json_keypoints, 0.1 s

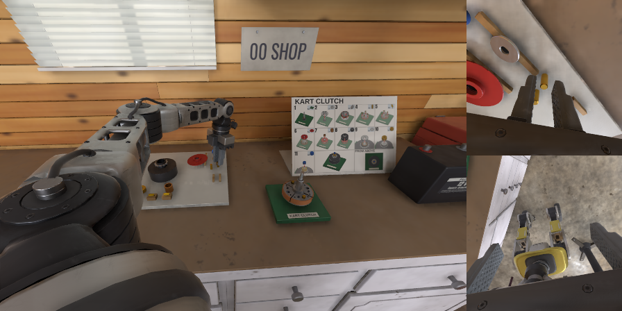R 326 -103 433, 0 0 -100, 0 -100 0, 110. L 424 553 43, -16 0 -99, 3 -100 0, 21. Base. Head 50 33. Camera 97 68 443, 54 64 -54, 77 -64 0
{"right": {"points": [325.5, -103.5, 553.1, 325.5, -38.5, 433.1, 325.5, -168.5, 433.1]}, "left": {"points": [443.1, 553.0, 161.8, 424.8, 532.2, 43.2, 423.5, 573.4, 43.4]}, "base": [0.0, 0.0, 0.000], "head": [0.873, 0.575]}

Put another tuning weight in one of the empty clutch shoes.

{"left": {"points": [443.0, 553.0, 161.8, 424.5, 542.6, 43.2, 423.9, 562.8, 43.3]}, "base": [-0.3, -0.1, 0.000]}
